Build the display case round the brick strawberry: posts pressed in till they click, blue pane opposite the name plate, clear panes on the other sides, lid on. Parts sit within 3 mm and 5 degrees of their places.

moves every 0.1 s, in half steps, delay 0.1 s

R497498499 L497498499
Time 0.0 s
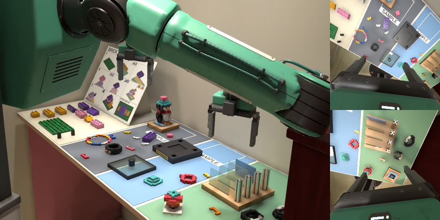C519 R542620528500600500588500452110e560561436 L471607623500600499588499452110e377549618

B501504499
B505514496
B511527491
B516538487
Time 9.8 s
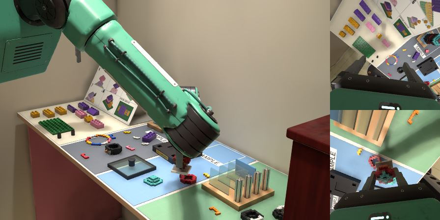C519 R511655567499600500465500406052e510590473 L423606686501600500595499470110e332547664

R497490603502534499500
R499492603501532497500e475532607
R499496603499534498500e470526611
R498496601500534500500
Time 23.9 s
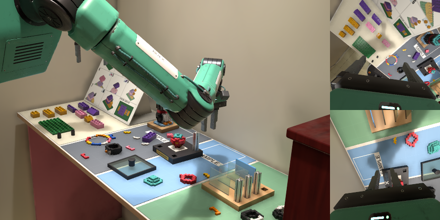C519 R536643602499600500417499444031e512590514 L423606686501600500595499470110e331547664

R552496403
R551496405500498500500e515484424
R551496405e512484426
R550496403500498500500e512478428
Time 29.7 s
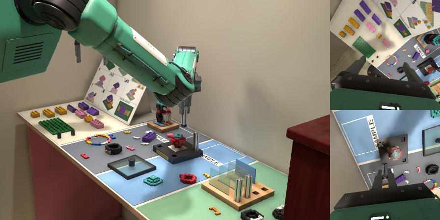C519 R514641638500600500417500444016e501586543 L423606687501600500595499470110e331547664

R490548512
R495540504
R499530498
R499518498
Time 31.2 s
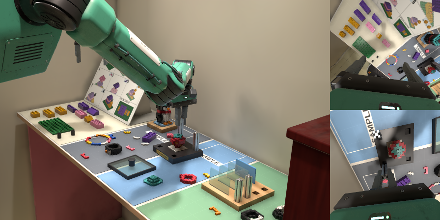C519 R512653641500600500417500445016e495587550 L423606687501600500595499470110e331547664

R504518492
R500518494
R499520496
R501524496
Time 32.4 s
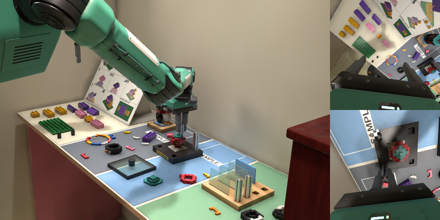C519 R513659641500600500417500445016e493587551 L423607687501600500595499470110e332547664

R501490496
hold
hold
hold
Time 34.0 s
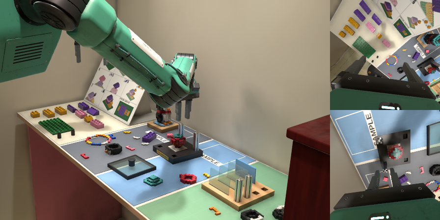C519 R515644637500600501417500445031e498587545 L423606687501600500595499470110e331547664

R546484396
R547492394498498501500e534514411
R546496396498498501500
R544500399
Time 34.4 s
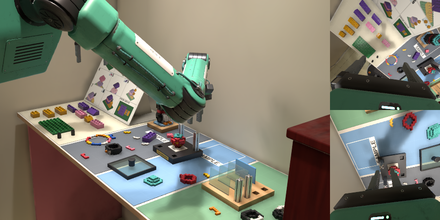C519 R525641616500600500418500443031e508590525 L423606686501600500595499470110e331547664

R546500398500498500500
R548500396e521494412
R546498396500498500500
R544500399
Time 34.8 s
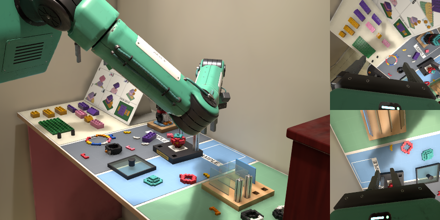C519 R535642593500600501418500442031e514590504 L423606686501600500595499470110e331547664

R544500399498498501500
R544500399
R546498398500498500500e508474421
R544500399
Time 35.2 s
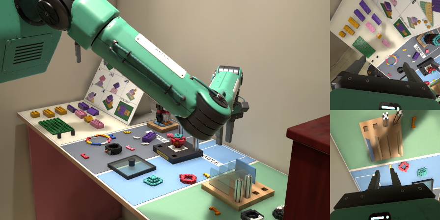C519 R546642571499600500419500441031e518584484 L423606686501600500595499470110e331547664

R542502404500498500500
R538504412
R534508422
R529512432500498500500
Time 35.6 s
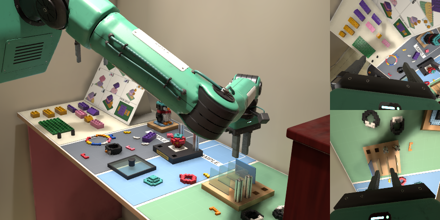C519 R555643551499600501420500440031e519576466 L423606686501600500595499470110e331547664

R522518448
R516522460
R507524478
R500522494
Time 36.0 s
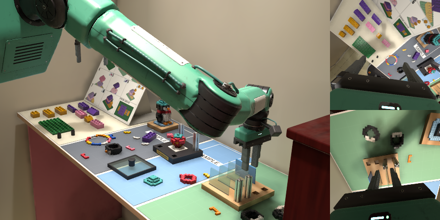C519 R560648540499600501420500440031e519572459 L423606686501600500595499470110e331547664

R497512499
R497502499
hold
hold
hold
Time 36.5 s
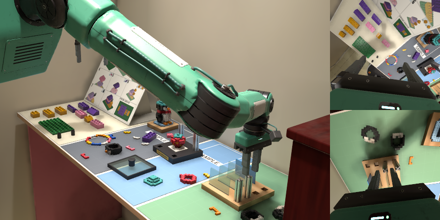C519 R560651540499600501420500440031e518573459 L423606686501600500595499470110e332547664

hold
R496496501
hold
R496498501
hold
R497498499
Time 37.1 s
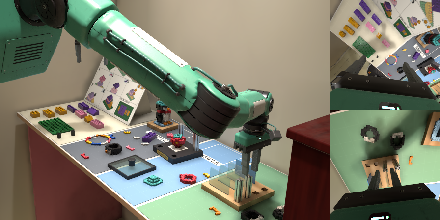C519 R560651540499600501420500440031e518573459 L423606686501600500595499470110e331547664

Re496510506
hold
hold
R497510499497500499500
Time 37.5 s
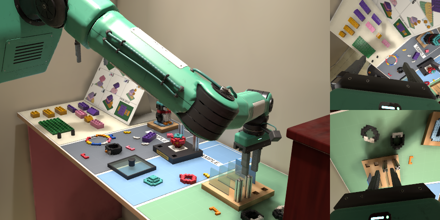C519 R560651540499600501420499440031e517574459 L423606686501600500595499470110e331547664

R496522499
R496530499499500498500
R497532499
R497530497
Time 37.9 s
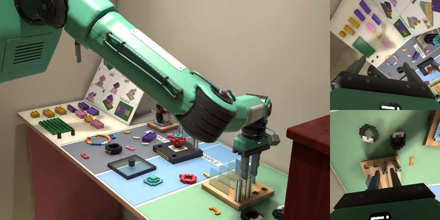C519 R560655540500600500420499440031e517576461 L423606686501600500595499470110e331547664

R497522499
R497510499
hold
hold
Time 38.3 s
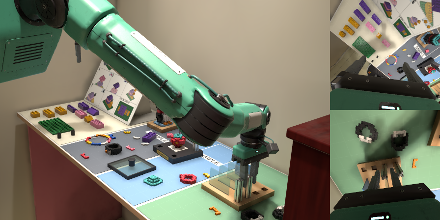C519 R559661540500600499420500440031e516578462 L423606686501600500595499470110e331547664

R497498499500500500470
hold
hold
hold
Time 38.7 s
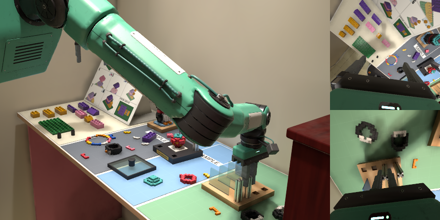C519 R560661540500600499420499440016e516578462 L423606686501600500595499470110e331547664

R497494499
R497478499
R498458501
R497434503
R491416510
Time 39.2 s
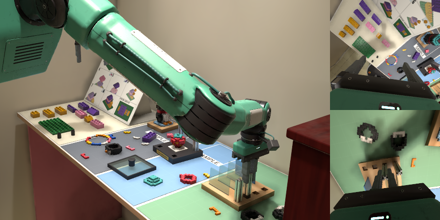C519 R560657540500600499420499440016e517576461 L423606686501600500595499470110e331547664

R477408525e513482502
R462416543
R446438564500502500500
R437464578
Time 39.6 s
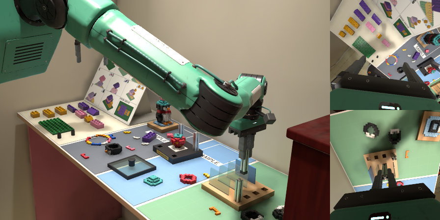C519 R555638546500600500420500440016e520571460 L423606686501600500595499470110e331547664

R432486584500502500500
R430498584500502500500
R430506583501502502500e485552576
R430510583501504502500e480550580
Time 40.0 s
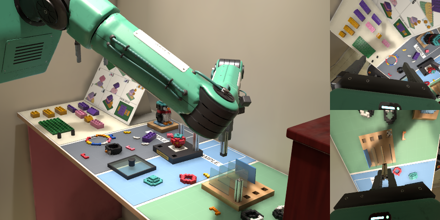C519 R541634564500600499419500441016e519579473 L423606686501600500595499470110e332547664

R432510582e480544581
R432510582e478538582
R432514582502502499500e475536583
R434516581e472532582
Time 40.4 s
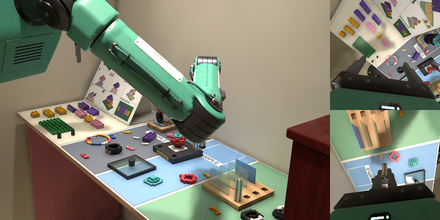C519 R526637582499600499418499442016e515589490 L423606686501600500595499470110e331547664

R438520575500502500500
R441522568500502500500
R450528556502502499500
R461536546
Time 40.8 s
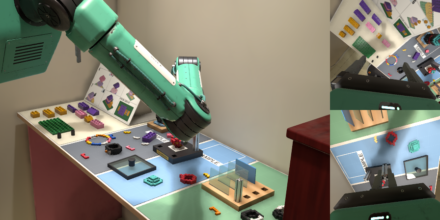C519 R512641599500600499417499444016e509595506 L423606687501600500595499470110e331547664

R475538530
R485538516
R491532505e481512513
R497524499
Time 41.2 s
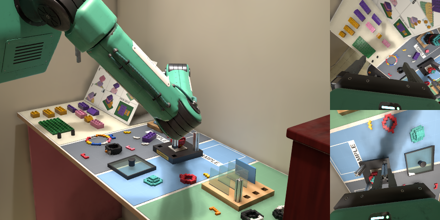C519 R506650607500600500417500444016e504597513 L423606687501600500595499470110e331547664

R499514496
R499502498
hold
hold
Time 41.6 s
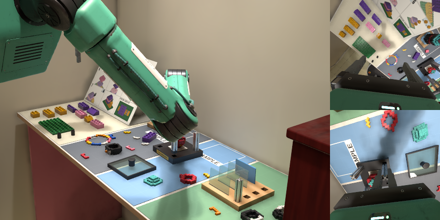C519 R506653607500600500417500444016e502599513 L423606687501600500595499470110e331547664

hold
hold
hold
R501498497
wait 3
R499506496498502501500
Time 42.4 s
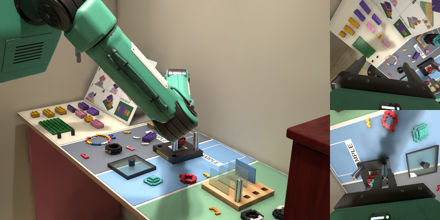C519 R506653607500600500417500444016e502599513 L423606687501600500595499470110e331547664

R501516496
R501518497
R499518498
R499520498
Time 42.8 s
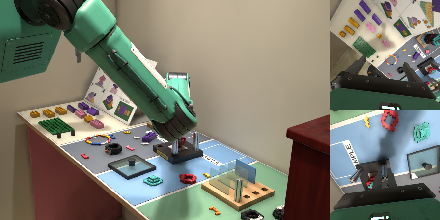C519 R506657607499600499416499445016e502599514 L423606687501600500595499470110e331547664

R499524496
R499522498
R499526496
R499528496
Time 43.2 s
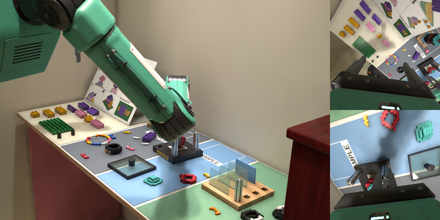C519 R506659607500600499417499445016e501599514 L422606686501600500595499470110e331547664

hold
R501518496
R501508496
R501500496
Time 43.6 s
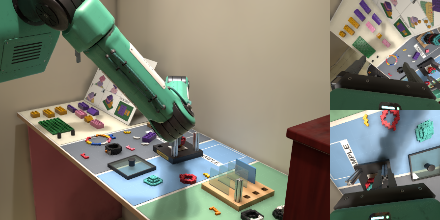C519 R506659607500600499417500445016e501599514 L423607686501600500595499470110e332547664

R501492496
R499490496
R499490496
hold
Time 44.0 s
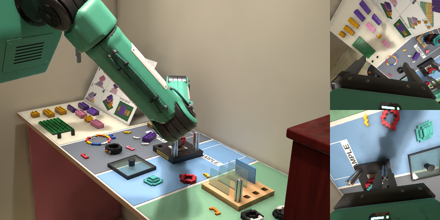C519 R506659607500600499417499445016e502599514 L423607687501600500595499470110e331547664

hold
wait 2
R499498498
R499500498502502499515
hold
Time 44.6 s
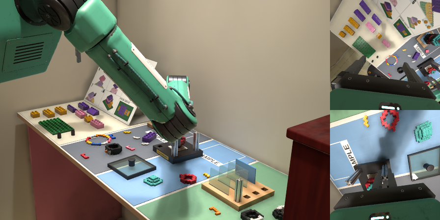C519 R506659607499600499417499445016e502599514 L423606687501600500595499470110e331547664

R499500498
hold
R499496498
R499480498
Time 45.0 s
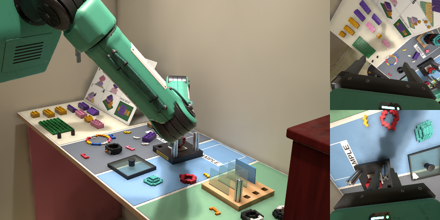C519 R506659607500600499416499446031e502599514 L423606687501600500595499470110e331547664

R499460496e504496505
R504436492e511492500
R510424481500498500500
R529438451
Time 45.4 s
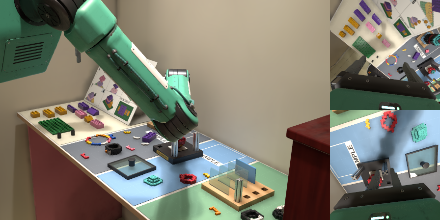C519 R506653607500600499416499446031e503598513 L423606686501600500595499470110e331547664

R547464419498498501500
R557482405e530480417
R558492402500498500500e524480413
R557496403500498500500e522474413
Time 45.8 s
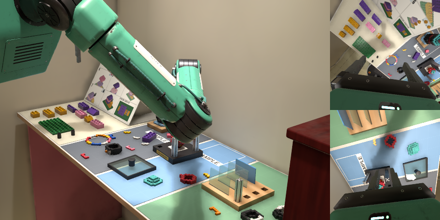C519 R516642592500600499417499444031e510594499 L423606686501600500595499470110e331547664

R557498403500496500500e520466414
R557498405e517462417
R555500406500498500500e514460421
R555500406500498500500e512456421
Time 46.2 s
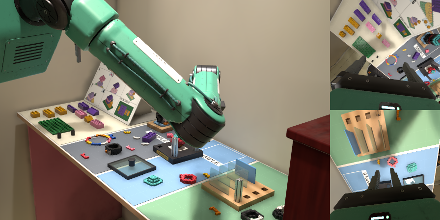C519 R529641571500600499418499443031e515586478 L423606686501600500595499470110e331547664

R555500406500498500500e512452428
R555500410500498500500e508450433
R549504417500498500500e505454443
R542508428499498498500e503460454
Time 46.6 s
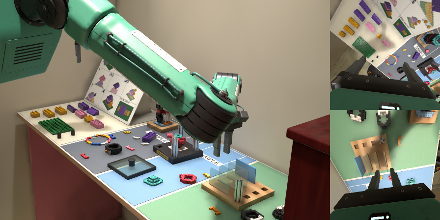C519 R540642553499600500419499441031e517575461 L423606686501600500595499470110e331547664

R536512436499498498500e500470466
R529516449500498500500
R519524464
R510524480
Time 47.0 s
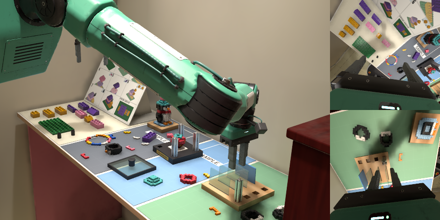C519 R550645536499600500420499440031e517567451 L423606686501600500595499470110e331547664

R502522493
R497512499
hold
hold
